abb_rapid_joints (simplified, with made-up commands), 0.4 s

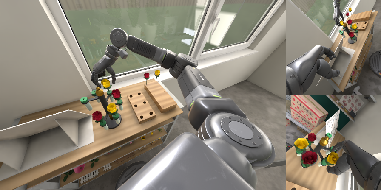R joints 84 41 -67 89 107 -77 -32, 484 -114 269, -1 5 -100, 17 98 4, 56, tips 15 11 124, 24 82 126, 6 82 125, -10 41 63, -22 39 58. L joints 108 81 -63 118 116 -90 2, 313 298 402, 0 0 -100, -71 71 0, 46, tips 15 -16 124, 24 -77 125, 6 -78 125, -10 -40 66, -21 -39 59. Torso joints 376. Base. Head -35 47. Camera 58 -45 589, 56 -40 -73, -58 -82 0
T_ROB_R: MoveAbsJ [84.5,40.6,-66.7,88.6,107.3,-76.6,-32.4], v10, fine, tool0;
T_ROB_R: g_MoveTo 55.6;
T_ROB_R: Set_thumb [14.7,11.3,124.1];
T_ROB_R: Set_index [23.7,81.9,125.6];
T_ROB_R: Set_middle [5.9,82.0,125.2];
T_ROB_R: Set_ring [-9.8,40.7,63.2];
T_ROB_R: Set_little [-21.6,39.5,57.6];
T_ROB_L: MoveAbsJ [108.0,80.5,-62.7,117.5,116.4,-90.0,1.9], v10, fine, tool0;
T_ROB_L: g_MoveTo 46.4;
T_ROB_L: Set_thumb [14.7,-15.9,124.3];
T_ROB_L: Set_index [23.8,-77.2,125.3];
T_ROB_L: Set_middle [6.4,-77.5,124.8];
T_ROB_L: Set_ring [-9.5,-40.1,66.0];
T_ROB_L: Set_little [-21.3,-39.5,59.1];
Set_torso [376.5];
Set_base [0.0,0.0,0.0];
Set_head [-35.3,46.5];

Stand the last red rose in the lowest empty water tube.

T_ROB_R: MoveAbsJ [86.4,39.9,-65.8,87.5,108.1,-78.6,-31.6], v50, fine, tool0;
T_ROB_R: g_MoveTo 56.5;
T_ROB_R: Set_thumb [14.9,10.6,124.0];
T_ROB_R: Set_index [23.6,82.3,125.6];
T_ROB_R: Set_middle [5.8,82.5,125.2];
T_ROB_R: Set_ring [-9.8,40.6,64.7];
T_ROB_R: Set_little [-21.6,39.5,59.6];
T_ROB_L: g_MoveTo 46.6;
T_ROB_L: Set_thumb [14.8,-15.7,124.5];
T_ROB_L: Set_index [23.8,-77.0,125.3];
T_ROB_L: Set_middle [6.4,-77.4,124.9];
T_ROB_L: Set_ring [-9.5,-40.1,65.9];
T_ROB_L: Set_little [-21.1,-39.5,59.1];
